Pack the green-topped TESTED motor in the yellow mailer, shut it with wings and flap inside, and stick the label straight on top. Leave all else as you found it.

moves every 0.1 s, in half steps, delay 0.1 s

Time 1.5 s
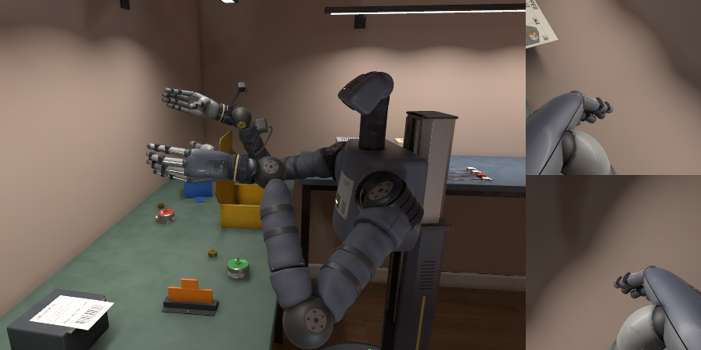C517 R436529547444487418424467557096t515488623i521606624m504606625r487607622l472604602e508606616 L451548457422486562561507579096t515512623i521394624m504394625r487393622l472396602e521620402

hold
R500496500 L500496500
R500486500e500486500 L500486500e500486500
R500474500e500472500 L500472500e502472500
R502460500e502460500 L502460500e502460499
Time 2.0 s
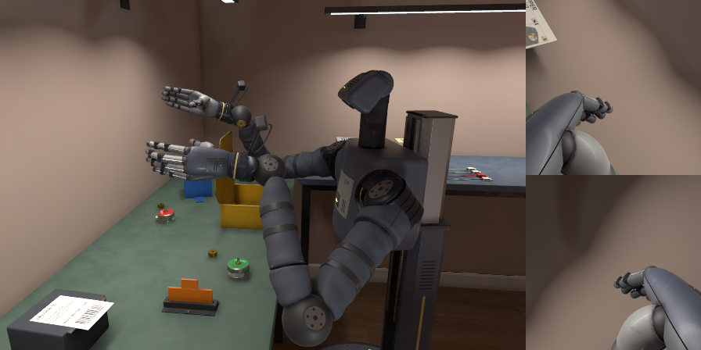C517 R436527547444487418424467557096t515488623i521606624m504606625r487607622l472604602e507605616 L450546457422486562561507579096t515512623i521394624m504394625r487393622l472396602e521619402

R502450500e498454500 L502452500e498454500
R502446500e494448499 L500446500e493450503
R500452500e496454499 L500452500e496454501
R498458500e498458500 L500458500e500458500
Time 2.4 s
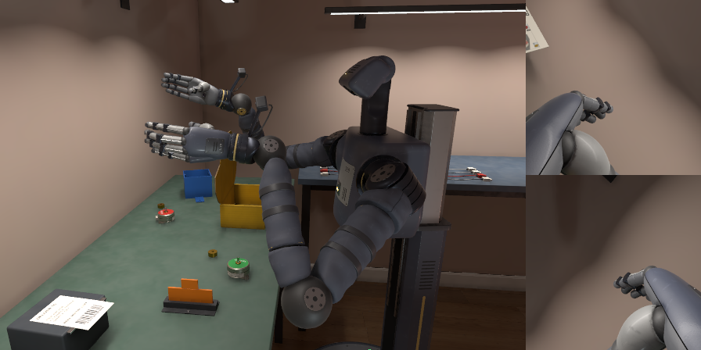C517 R436516547444487418424467557096t515488623i521606624m504606625r487607622l472604602e507595616 L451535457422486562561507579096t515512623i521394624m504394625r487393622l472396602e520609402

R500460500e500460500 L502460500e502460500
R502458500e500458500 L500458498e502460500
R500456500e500456500 L500456500e500456500
R500458500e500456500 L500456500e500456500
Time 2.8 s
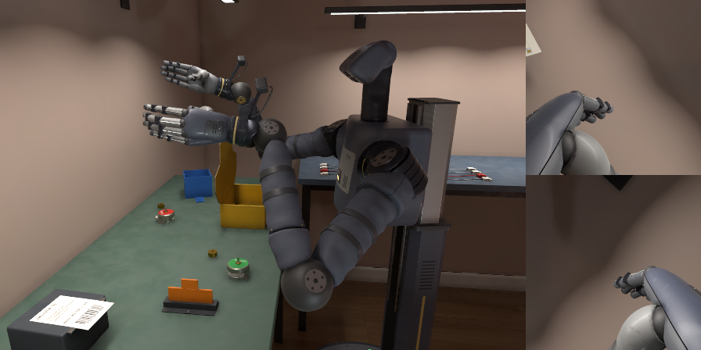C517 R436507547444487418424467557096t515488623i521606624m504606625r487607622l472604602e507586616 L451526457422486562561507579096t515512623i521394624m504394625r487393622l472396602e520600402

R500458500e500458500 L500458500e500458500
R500458500e500460500 L500458500e500460500
R500458500e500458500 L502458500e500460500
R500460500e500460500 L502458500e500460500
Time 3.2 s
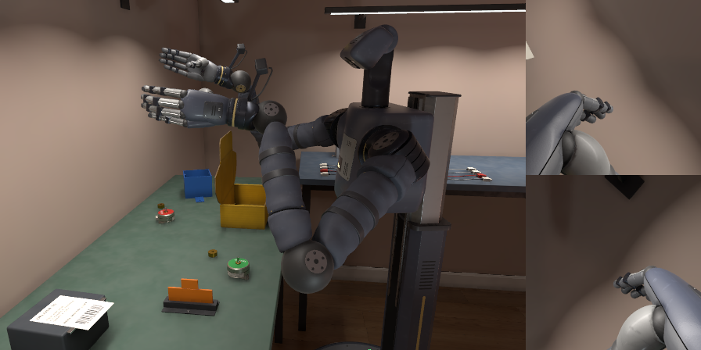C517 R436498547444487418424467557096t515488623i521606624m504606625r487607622l472604602e507577615 L451517457422486562561507579096t515512623i521394624m504394625r487393622l472396602e520591402

R502466500e502464500 L500466500e504464499
R502476499e505472503 L500476500e509472496
R500488500 Le509486496
L500498500
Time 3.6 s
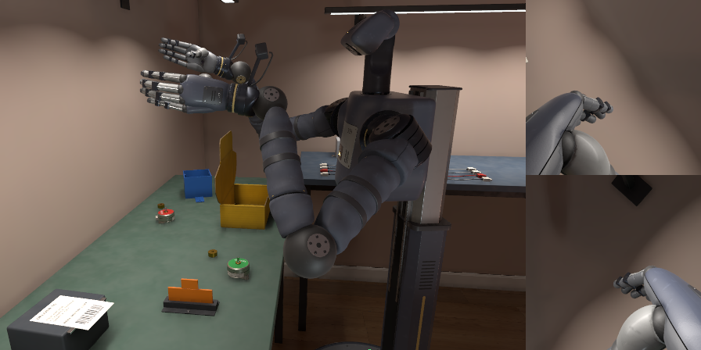C517 R436492547444487418424467557096t515488623i521606624m504606625r487607622l472604602e507569616 L451510457422486562561507579096t515512623i521394624m504394625r487393622l472396602e521583402

hold
hold
hold
hold
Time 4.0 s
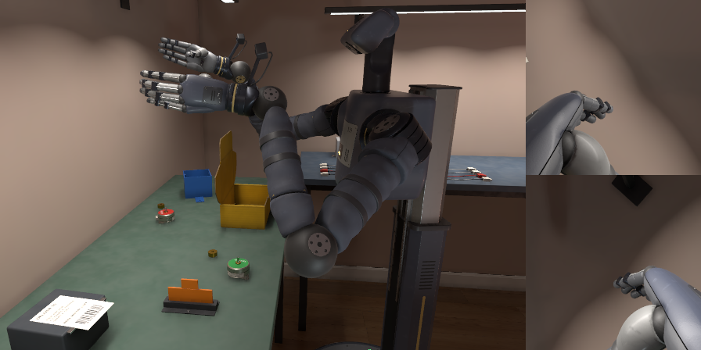C517 R436492547444487418424467557096t515488623i521606624m504606625r487607622l472604602e508569616 L451510457422486562561507579096t515512623i521394624m504394625r487393622l472396602e521583401

B493500491
B480500475
R507498504 L505496503 B465501457
R519492508 B454502443
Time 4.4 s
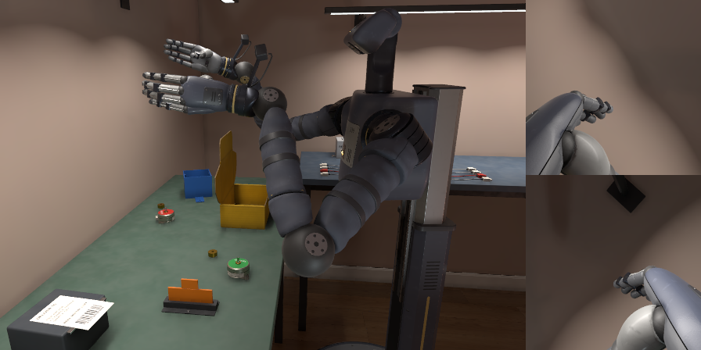C517 R441493553440488421427468560096t515488623i521606624m504606625r487607622l472604602e514569618 L452511462425486565565507576096t515512623i521394624m504394625r487393622l472396602e522583404

L517492508 B448503436
R510496502 B448503436
B454503444
R491502494 B464502458
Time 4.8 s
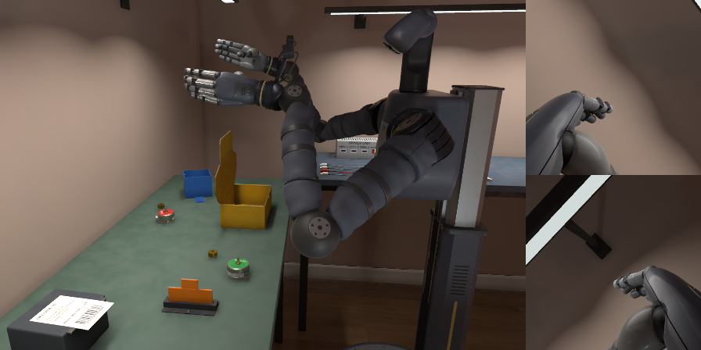C517 R477491581427487433440467573096t515488623i521606624m504606625r487607622l472604602e557569630 L470510490439486578578508563096t515512623i521394624m504394625r487393622l472396602e525583417

B478501476
R491502496 L493502496
R487504495
hold
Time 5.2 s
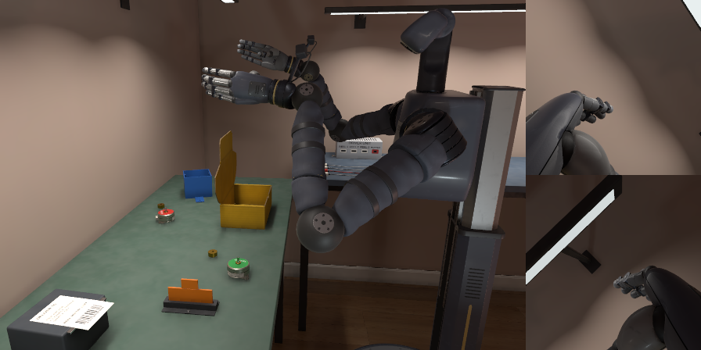C517 R490491587423487438444467576096t515488623i521606624m504606625r487607622l472604602e578569632 L477510496444486581581508558096t515512623i521394624m504394625r487393622l472396602e528583423

hold
hold
R512514503509498496500t500502501i500498501m500498500r500498500l500499501 L514492485497502495500r500501500
R507536504521496490500t500506502i500497501r500496500l500497502 L512490466493504488500t500499500l500501500
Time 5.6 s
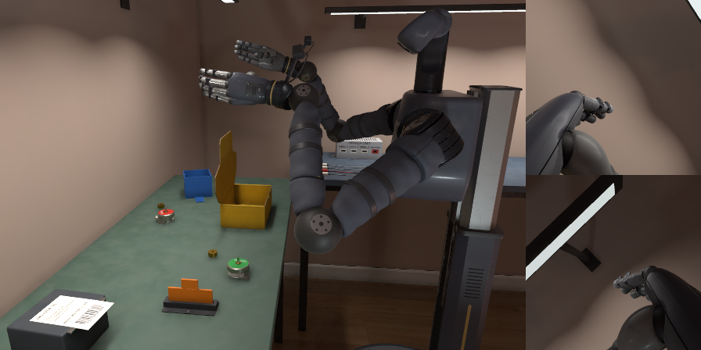C517 R488492587423488438444467576096t515488623i521606624m504606625r487607622l472604602e576569632 L476510496444486582582507557096t515512623i521394624m504394625r487393622l472396602e528583423

R509556504530494486500t500503501m500497500r500497500l500498501 L516488450487508485500t500495502i500503501m500502500r500501500
R515564506537492484500t500510502i500494501m500495500r500496500l500497502 L524490442482510481500t500499501i500502501r500501500l500501501
R519570505541490483500t500518503i500490502m500493500 L531494435478512479500
R521568505541488483500t500502500i500496500m500495500r500496500l500498501 L531500435476512478500t500501500m500501500r500501500e538452423
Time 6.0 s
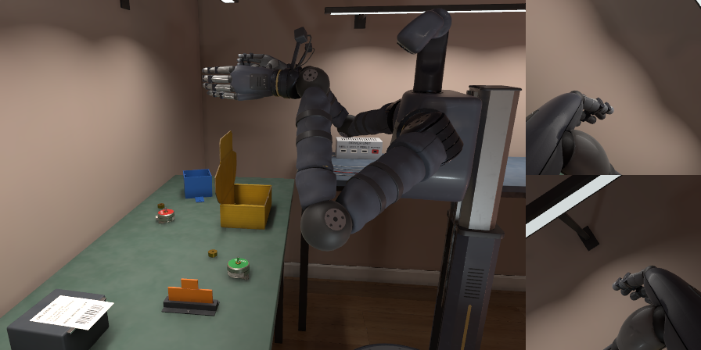C517 R491505588426511434437457564090t515496625i521600626m504602625r488602622l472600605e589565639 L480509485448502585585503552096t515509624i521396625m504395625r487395622l472397603e530575412

R519568505539488482500t500505500i500497500m500498500 L529512435474512480500r500501500e551458423
R520568503539490482500t500493498i500501499m500498500r500497500 L527520436472514481500t500499501i500499500m500501500r500502500l500501501
R520568501539488484500t500501500i500499500m500497500r500497500l500498501 L528532441467516482500i500499500m500501500r500501500
R520566501539486484500t500513501i500493501m500493500r500496500l500497502 L527542445465518484500t500498501r500501500
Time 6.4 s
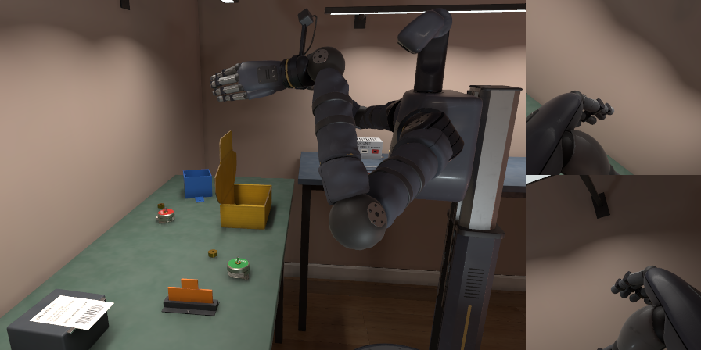C517 R496523588436543436425449542082t515499625i521596626m504597625r488598622l472598605e605556646 L488514470460530587591499542096t515510624i521397625m504396625r488397622l472398604e543565393

R522566503539486484500t500501500i500499500m500499500 L525550453464518488500i500501500m500501500
R521568505539486484500t500510500i500494500m500497500r500496500l500496502 L524558460463518489500i500501500m500502500r500501500
R521570505538486486500t500492498i500502499 L520566466463520491500t500495501r500501500
R524570503536484486500t500496498i500499499m500496500r500496500l500498501 L517570471462520495500t500499500i500498499m500502500r500502500l500501500
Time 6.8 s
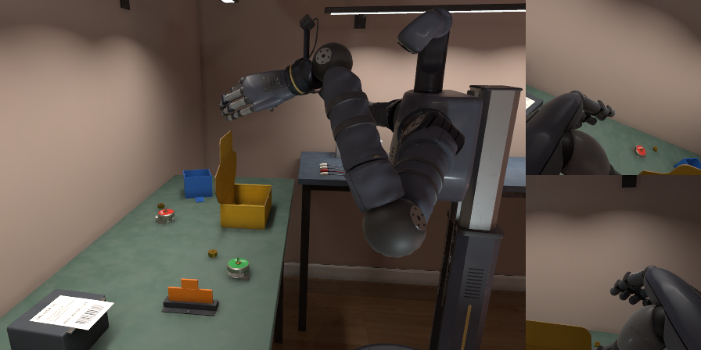C517 R501537589447563444417449522070t515507626i521591626m504594625r488594622l472594608e610553647 L493525461473552581595501531093t515508624i521402626m504398625r488397622l472399604e552565387

R524572503536484486500t500495499m500499500r500497500 L514572476461520499500t500496501l500501500
R525572506538482486500t500510500i500494500m500496500r500496500l500497501 L512574482461520499500t500492502i500499500m500503501
R527574508538480486500t500503500i500497500 L509578488461520501500t499500500i500495499m500501500r500501500
R526576510536480486500t500509500i500495500r500496500l500496501 L506578491460522503500t500496500i500497499m500502500r500501500l499497499
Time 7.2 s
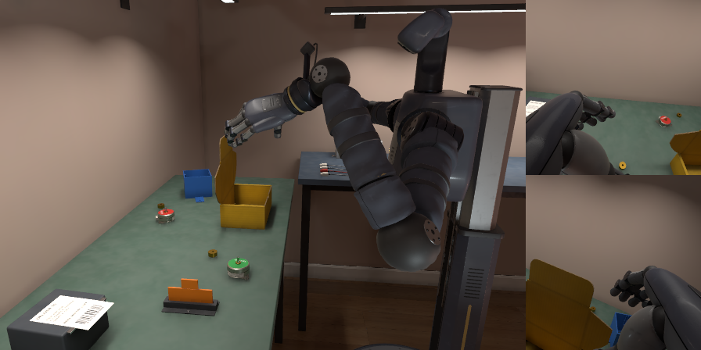C517 R507553591460582458410456498067t515507625i521589625m504590625r488590622l472591609e614552647 L496542456485573566599507515085t515502626i521403627m504400626r488399622l473403606e558571386

R528578513536480486500t501519498i500489500m500493500 L505578495460522505500t500505499i500497499m500500499r500501500
R527576515536478488500t500503500i500498500m500498500 L504578499462522506500t500499500i500499500m500501500r500502500l499498499
R524562514527482490500t500495500m500498500 L501576502461522507500t500489501i500503500m500504500
R516544512520488492500 L499576504461524507500t500501499i500499499m500501500
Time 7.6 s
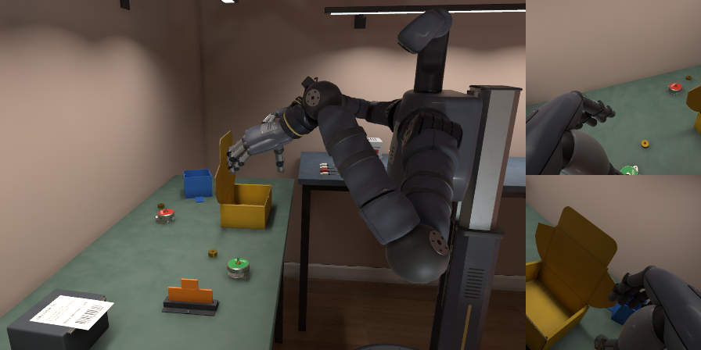C517 R513570594474593476409468474051t515518624i521582626m504585625r488587622l472588609e617552647 L498559454490589545599513496087t515503625i521401626m504401625r488400622l472401605e562576386

R509524506511492496500 L497576505461524509500i500500499
L494574509463524510500t500503499m500501500r500501500l500501500e510508500
L493572511463524510500t500503499i500500499m500500501l500499499
L492570515463526510500t500500499i500501500m500501500r500502500l500499500
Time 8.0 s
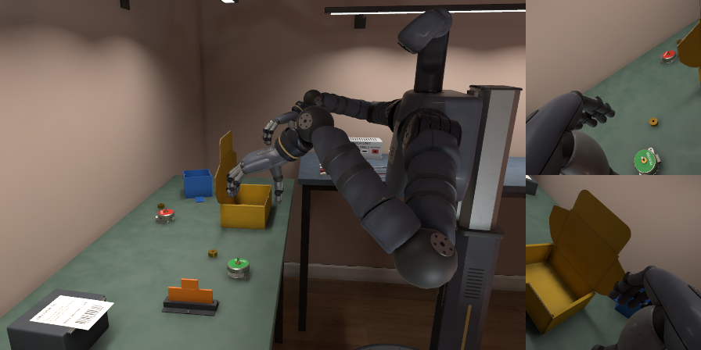C517 R515574596477595481410472468062t515509625i521585625m504585625r488587622l472588609e618552647 L497576455490598520595515474084t515502625i521402626m504403625r488401621l472402605e565578385

L491568514462526512500t500502500l500501501
L490564516462524512500t500499500m500500499
L488560518464524512500t500499500i500501500m500501500
L486556517465524510500t500499500
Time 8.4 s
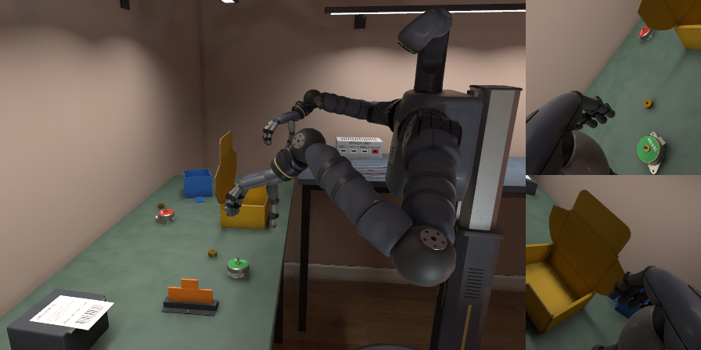C517 R515574596477595481410472468062t515509625i521585625m504585625r488587622l472588609e617552647 L494591457483598494587512453084t515503625i521403626m504403625r488403621l472402606e564577385

L489546514472520508500
L491532510480514508500
L496518507489508504500
hold
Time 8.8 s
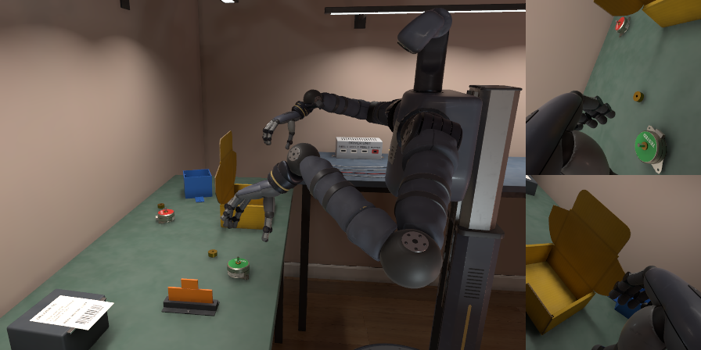C517 R515574596477595481410472468062t515509625i521585625m504585625r488587622l472588609e617552647 L492599459475594478579507440083t515502624i521404626m504404625r488403621l472403606e561580388

hold
hold
L492522498t500497500i500501500m500501500r500502500l500501501
L484544498t500492501i500504501m500502500r500504500l500503501
L480554497t500499500i500501500m500501500
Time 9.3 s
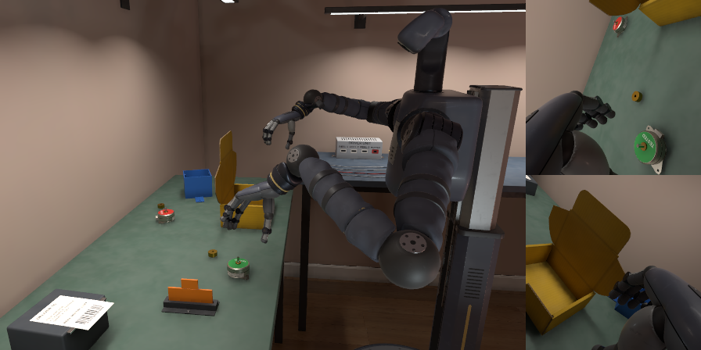C517 R515574596477595481410472468062t515509625i521585625m504585625r488587622l472588609e617552647 L491601459475594478579506439083t515502624i521404626m504405625r488403621l472403606e561581389

L480554497t500493500i500504500m500503500r500504500l500502501
L486554497t500500499i500500499m500503500
L493552496t500495500i500506500m500507500r500506500l500502501
L497544497t500490500i500511500m500512500r500512500l500511501
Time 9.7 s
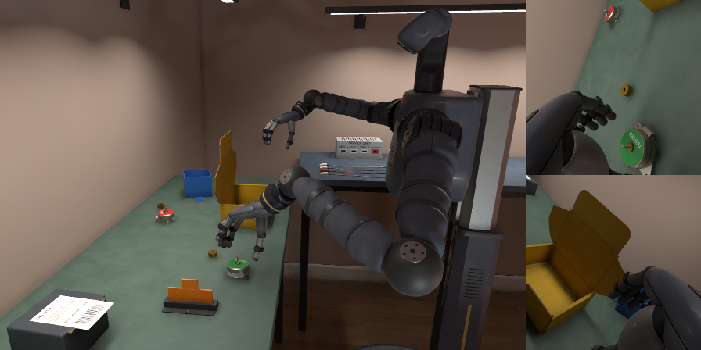C517 R515574596477595481410472468062t515509625i521585625m504585625r488587622l472588609e617552647 L487613459476594478579506439073t515495625i521408626m504407625r488408621l472408608e563585390

L499538498t500489500i500512500m500512500r500512500l500512501
L500528500t500490500i500511500m500512500r500512500l500511500
L498518500t500491500i500511500m500508500r500512500l500509499
L500510498t499500500i500512500m500498500r500512500l500511500
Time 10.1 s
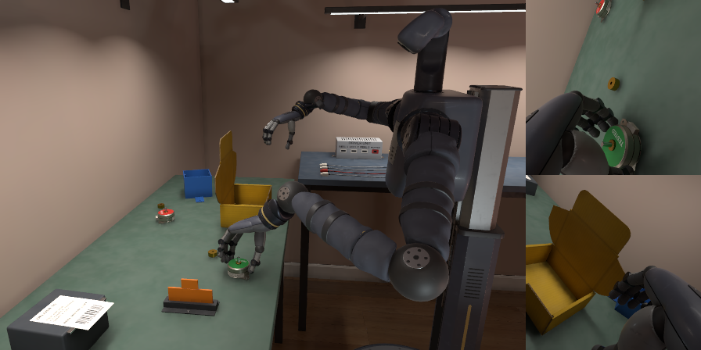C517 R515574596477595481410472468062t515509625i521585625m504585625r488587622l472588609e617552647 L486622458475594478579507439050t515486625i521421626m504420626r488423622l473422609e566588391

L500508498t500497499i500501499m500501499r500502500l500501500
Lt501488498i500503499m500503499r500497500
L500504498500500500500t503477496i500506498m500507499
Li500509499r500501500
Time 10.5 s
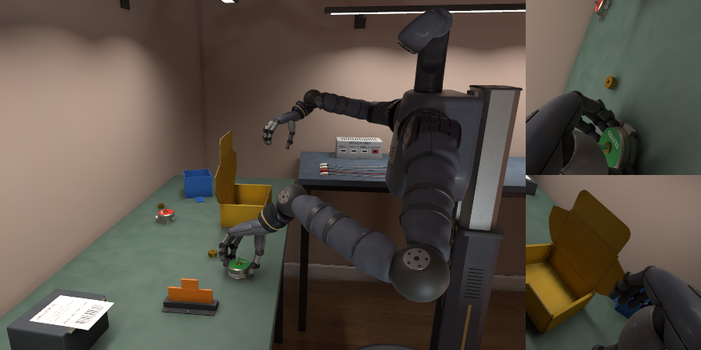C517 R515574596477595481410472468062t515509625i521585625m504585625r488587622l472588609e617552647 L486623458475594478579506439049t514486624i521423625m504421625r488427622l472426609e566588391

Lt502478496i500512498m500509498r500503499l500502500
L500500502
hold
L500496502r500502500
L500484500
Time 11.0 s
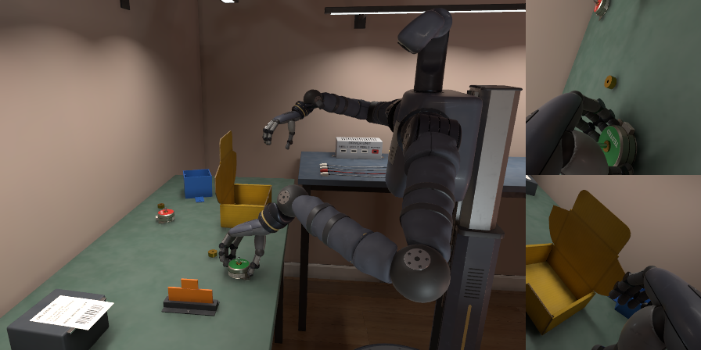C517 R515574596477595481410472468062t515509625i521585625m504585625r488587622l472588609e617552647 L486623458475594478579507439047t515484624i521423625m504421625r487427621l472426609e566588391

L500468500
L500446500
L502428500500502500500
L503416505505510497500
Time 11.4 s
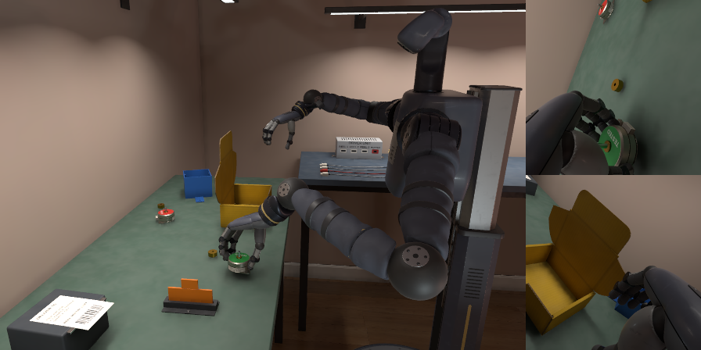C517 R515574596477595481410472468062t515509625i521585625m504585625r488587622l472588609e617552647 L486617458475594478579507439047t516484624i521423625m504421625r487427622l472426609e564586390

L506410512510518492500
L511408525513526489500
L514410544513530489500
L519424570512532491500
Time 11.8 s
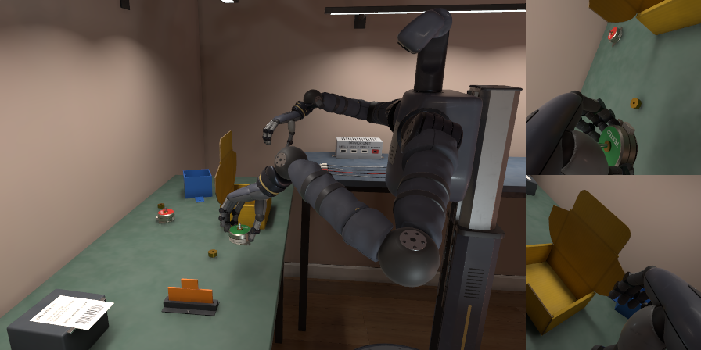C517 R515574595477595481410472468062t515509625i521585625m504585625r488587622l472588609e617552647 L488598461478596486572507430047t516484624i521423625m504421625r487427622l472426609e559578388

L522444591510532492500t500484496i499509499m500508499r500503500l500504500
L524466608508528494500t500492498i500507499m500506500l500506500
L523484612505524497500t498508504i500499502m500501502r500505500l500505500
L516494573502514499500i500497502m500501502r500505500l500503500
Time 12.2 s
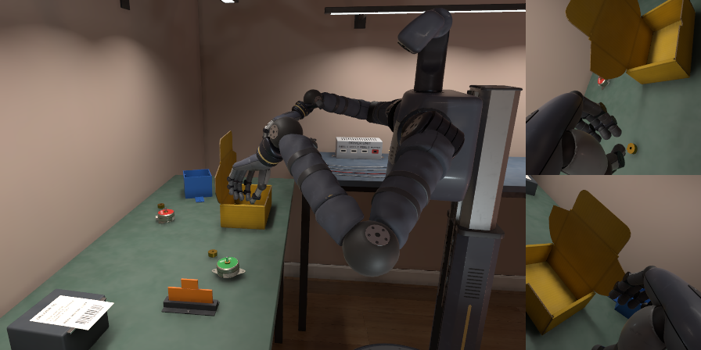C517 R515574595477595481410472468062t515509625i521585625m504585625r488587622l472588609e617552647 L493585480482598498555509417011t517461620i521438623m504432623r487430621l472430609e545580399

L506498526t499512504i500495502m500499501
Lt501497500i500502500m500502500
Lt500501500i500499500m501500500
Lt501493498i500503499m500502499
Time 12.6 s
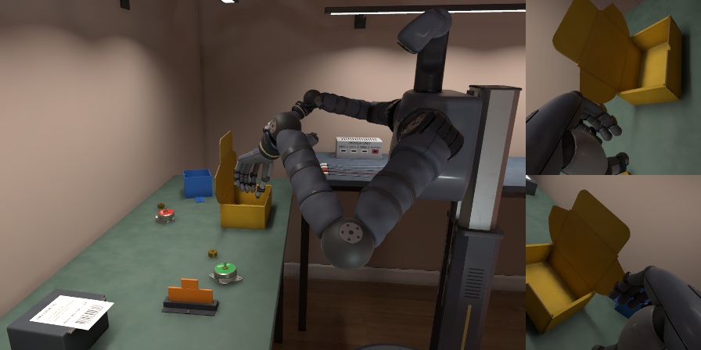C517 R515574596477595481410472468062t515509625i521585625m504585625r488587622l472588609e617552647 L495585490482598500549509413022t515471624i521435625m504433625r487435621l472432609e539582406

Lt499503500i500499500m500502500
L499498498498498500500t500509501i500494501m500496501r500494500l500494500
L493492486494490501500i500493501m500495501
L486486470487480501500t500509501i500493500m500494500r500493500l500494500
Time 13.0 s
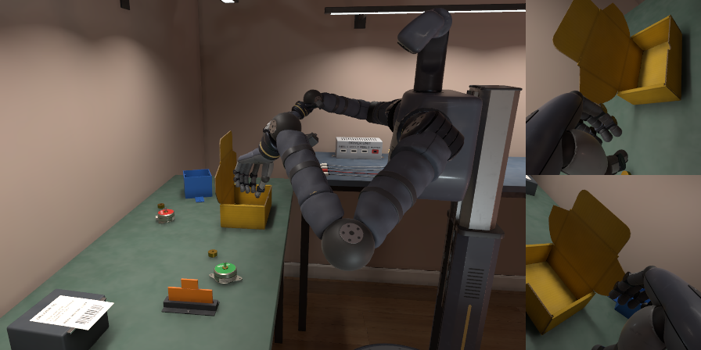C517 R515574596477595481410472468062t515509625i521585625m504585625r488587622l472588609e617552647 L495585489482598500550509414021t515470624i521435625m504434625r487434621l472432609e539582406

L481484448483470502500t500509500i500492500m500492500r500492500l500492500
L477482431481462504500t500504500i500496500m500496500r500496500l500496500
L476488418483460504500t500511500i500490500m500489500r500490500l500490500
L475498412487460505500t500504500i500496500m500496500r500497500l500497500
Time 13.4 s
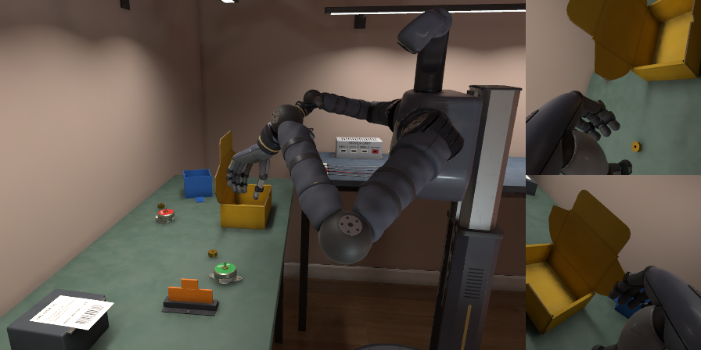C517 R515574596477595481410472468062t515509625i521585625m504585625r488587622l472588609e617552647 L491581479482597485566501425041t515481624i521425625m504425625r487424622l472422610e537577404

L475518412490460508500t500511500i500489500m500489500r500489500l500490499
L473540422494460509500t500503500i500497500m500498500r500497500l500497499
L470564444498464510500t500510500i500490500m500490500r500490500l501493499
L471578465502468511500t500512500i500488500m500488500r500488500l501491498
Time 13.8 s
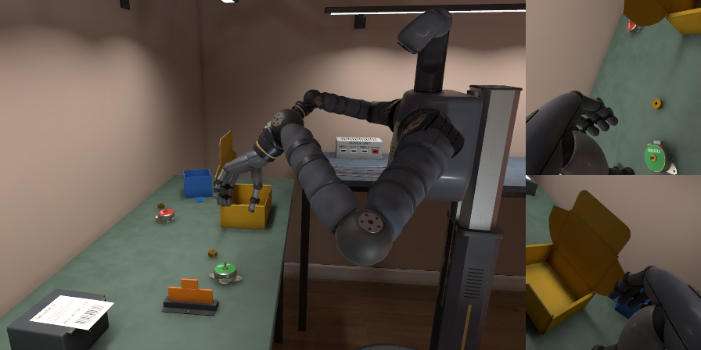C517 R515574595477595481410472468062t515509625i521585625m504585625r488587622l472588609e617552647 L485585460484595473586500448059t515490625i521416626m504416626r487415622l472414609e544574396

L479572485502478509500
L488552499503486507500
L495526503l500497499
L498508501t500501500
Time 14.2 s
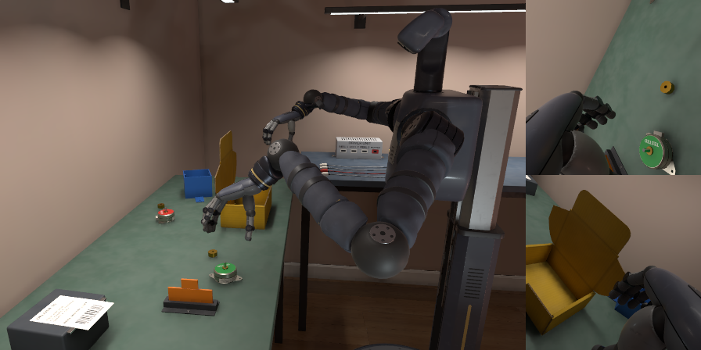C517 R515574596477595481410472468062t515509625i521585625m504585625r488587622l472588609e617552647 L480599456483594472593506464082t515501625i521404626m504404626r487404622l473405607e550579394

hold
hold
L497520495t500499500r500501500l499500500
L496542491t500494501i500502501m500501500r500503500l500502501
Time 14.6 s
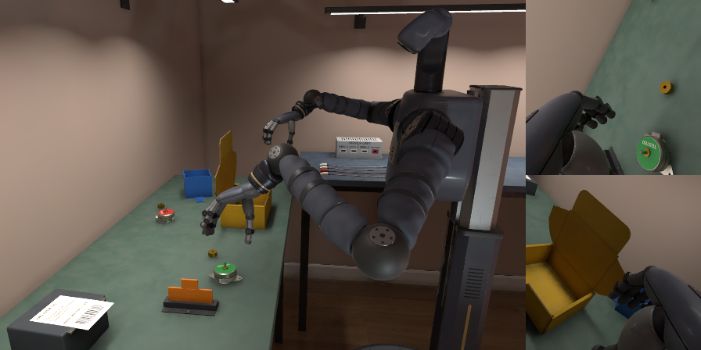C517 R515574596477595481410472468062t515509625i521585625m504585625r488587622l472588609e617552647 L480600456483594472593507465083t515502625i521404626m504404626r487404622l473404606e550580395

L494554488t500497500i500502500m500503500
L494554488t500496500m500501500r500504500l500502501
L494554490t500491501i500505500m500502500
L497552493t500496500i500504500m500507500r500506500l500505502
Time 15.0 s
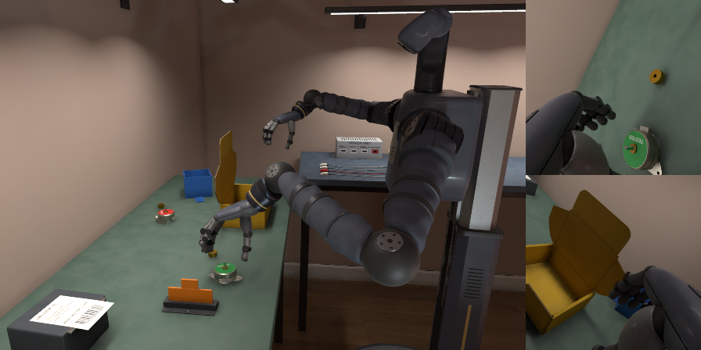C517 R515574595477595481410472468062t515509625i521585625m504585625r488587622l472588609e617552647 L479612453483594471593506465077t515498625i521406626m504406626r487407622l473406608e554582393

L499546496t500491500i500510500m500512500r500512500l500511502
L499536498t500495499i500509500m500512500r500512500l500512501
L498526500t500493499i500509499m500512499r500512500l500511500
L500518500t500492500i500510500m500512500r500512500l500509499
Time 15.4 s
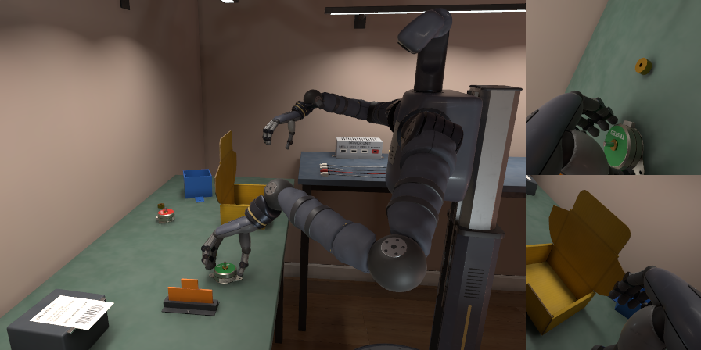C517 R515574596477595481410472468062t515509625i521585625m504585625r488587622l472588609e617552647 L478622452483594472593506465054t515488625i521418626m504419625r487421622l473420609e557585393

L500512500t500490500i500511500r500512500l500511500
Lt500502500m500498500r500510500l500510500
L500506498t501492499i500502499m500501499r500498500l500499500
Lt502483497i500505498m500504498r500495500
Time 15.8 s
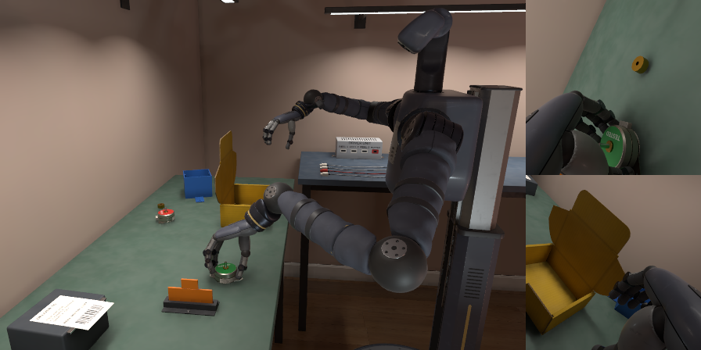C517 R515574596477595481410472468062t515509625i521585625m504585625r488587622l472588609e617552647 L478622453483594472593507465051t514488625i521423626m504422626r487431622l472430609e557585393

L502506499t503475496i500508498m500506498
Lt503478497r500498500
Lt503477496i499513498m500509498r500504499l500502500
Lr500504499
L498500500
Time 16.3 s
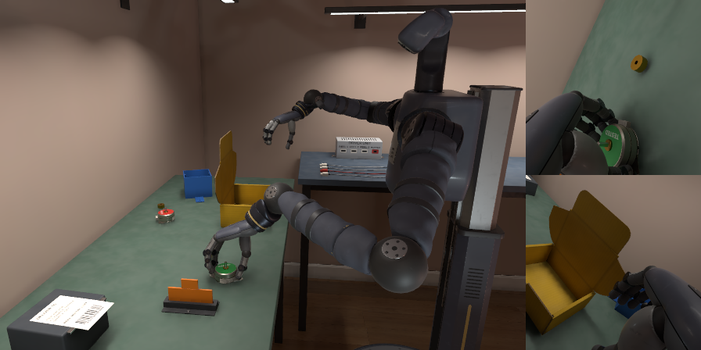C517 R515574596477595481410472468062t515509625i521585625m504585625r488587622l472588609e617552647 L478623452483594471593506465048t514485624i521422625m504422625r487428622l473426609e557585393

L498488500
L498472500
L500446500
L503426503500502502500
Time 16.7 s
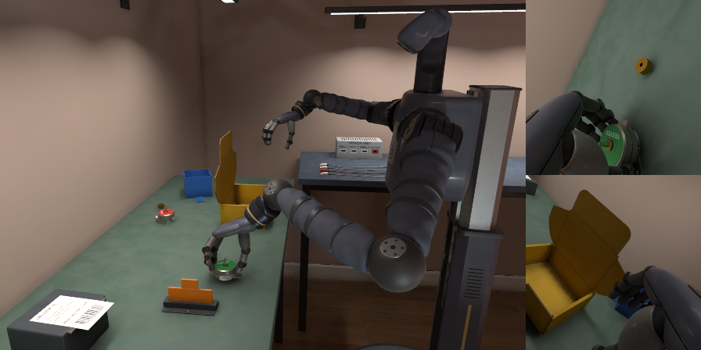C517 R514574595477595481409472468062t515509625i521585625m504585625r488587622l472588609e617552647 L478619452483594472593506465048t516485624i521422625m503422625r487429621l472427609e557584393

L505412513500514502500
L510410529500526500500
L516420555500534498500
L524436582500538498500
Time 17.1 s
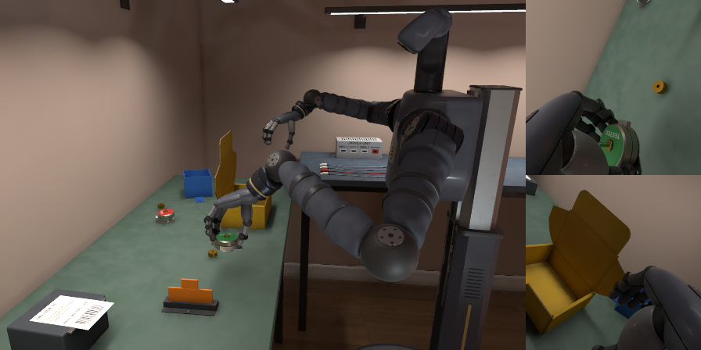C517 R515574595477595481410472468062t515509625i521585625m504585625r488587622l472588609e617552647 L479601457479594474588507453048t516485624i521422625m503422625r487429621l472427609e553579392

L530456601500536498500
L532472612500532498500
L533484616500530498500t500478496m501509499
L533492616500530500500
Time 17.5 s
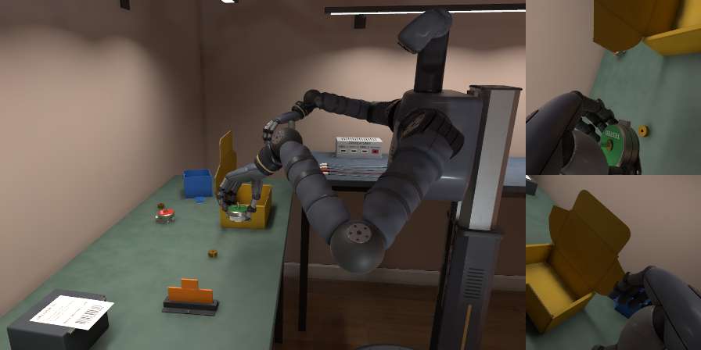C517 R515574596477595481410472468062t515509625i521585625m504585625r488587622l472588609e617552647 L486593479474595480573505432048t516485624i521422625m503422625r487429621l472427609e542581402

L535496617500528500500
L534498619500526500500
L532498618500526498500
L532498618500528498500t499477496
